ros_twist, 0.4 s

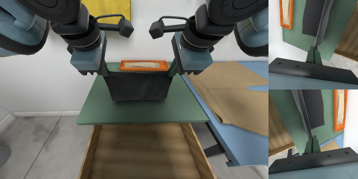R 497 -128 982, 41 1 -91, 91 2 41, 3. L 494 97 984, 41 -1 -91, -91 0 -41, 2. Base. Head 0 45. Camera 242 0 1153, 71 0 -71, 0 -100 0

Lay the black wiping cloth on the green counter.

right_twist: {linear: {x: -0.063, y: -0.001, z: -0.068}, angular: {x: 0.00, y: 0.23, z: -0.01}}
right_gripper: {position: 0.002}
left_twist: {linear: {x: -0.063, y: 0.000, z: -0.069}, angular: {x: 0.00, y: 0.21, z: 0.00}}
left_gripper: {position: 0.003}
cmd_vel: {linear: {x: 0.000, y: 0.000}, angular: {z: 0.000}}
head: {pan: 0.00, tilt: 0.00}
